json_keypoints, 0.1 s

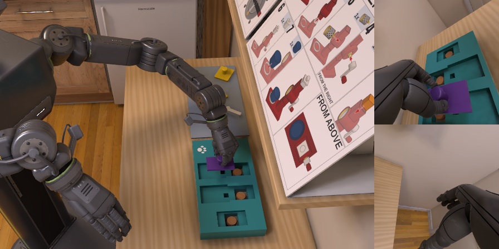R 544 -165 414, 0 0 -100, 100 0 0, 81, tips 13 -10 103, 18 89 104, 3 90 105, -11 90 102, -24 88 86. L 600 263 113, -1 0 -100, -86 52 0, 7, tips 13 -25 104, 13 -52 105, 6 -37 56, -9 -35 50, -18 -34 45. Base. Camera 857 -400 1093, -32 57 -76, 87 49 0
{"right": {"points": [544.3, -164.3, 534.0, 493.9, -164.6, 414.1, 594.5, -164.6, 413.9], "thumb": [12.6, -10.4, 103.3], "index": [17.7, 89.0, 104.3], "middle": [3.3, 89.6, 105.3], "ring": [-10.5, 89.9, 102.2], "little": [-23.7, 87.8, 85.8]}, "left": {"points": [600.8, 263.9, 233.2, 588.7, 270.4, 113.2, 611.6, 256.5, 113.2], "thumb": [12.6, -25.3, 104.3], "index": [13.2, -52.2, 105.3], "middle": [5.7, -37.3, 56.3], "ring": [-8.7, -35.0, 49.8], "little": [-18.0, -33.9, 45.0]}, "base": [0.0, 0.0, 0.000]}

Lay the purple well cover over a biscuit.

{"right": {"points": [544.5, -164.7, 533.9, 493.9, -164.7, 414.0, 594.5, -164.7, 413.8]}, "left": {"points": [647.7, 204.4, 233.6, 639.3, 209.7, 113.6, 656.4, 199.2, 113.6], "thumb": [13.6, -29.9, 103.3], "index": [14.2, -46.9, 103.4], "middle": [5.7, -37.5, 56.4], "ring": [-8.4, -34.8, 50.1], "little": [-17.6, -33.9, 44.9]}, "base": [-0.1, 0.1, 0.000]}
